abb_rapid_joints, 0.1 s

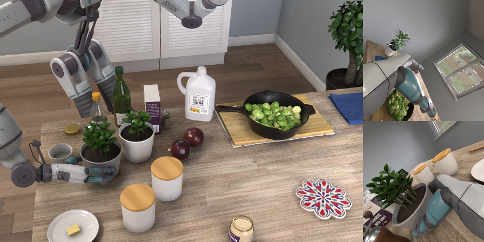R joints 71 92 -106 94 28 54 105, 421 -504 60, 3 93 -36, 100 -3 -1, 118, tips 19 -13 151, 29 129 153, 5 123 155. L joints 37 45 17 129 69 -59 85, 652 305 509, 40 -90 -16, -91 -41 6, 119, tips 21 13 152, 30 -130 154, 6 -130 154. Torso joints 473. Camera 1230 -1249 1067, -42 68 -61, 84 54 2
T_ROB_R: MoveAbsJ [71.2,92.0,-106.1,93.6,28.0,53.8,105.0], vmax, fine, tool0;
T_ROB_R: g_MoveTo 118.4;
T_ROB_R: Set_thumb [18.6,-12.8,151.3];
T_ROB_R: Set_index [28.7,129.3,153.5];
T_ROB_R: Set_middle [5.0,122.6,154.6];
T_ROB_L: MoveAbsJ [37.3,44.8,17.4,128.7,68.9,-59.3,85.1], vmax, fine, tool0;
T_ROB_L: g_MoveTo 119.0;
T_ROB_L: Set_thumb [21.4,13.5,151.9];
T_ROB_L: Set_index [29.9,-129.6,153.6];
T_ROB_L: Set_middle [5.8,-130.1,154.5];
Set_torso [472.9];

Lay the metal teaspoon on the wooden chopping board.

T_ROB_R: MoveAbsJ [71.7,90.6,-104.4,89.0,20.2,58.7,110.7], vmax, fine, tool0;
T_ROB_R: g_MoveTo 103.5;
T_ROB_R: Set_thumb [22.6,11.4,154.9];
T_ROB_R: Set_index [28.8,111.0,157.8];
T_ROB_R: Set_middle [5.8,115.7,154.9];
T_ROB_L: MoveAbsJ [37.1,44.8,17.5,128.6,68.9,-59.3,85.0], vmax, fine, tool0;
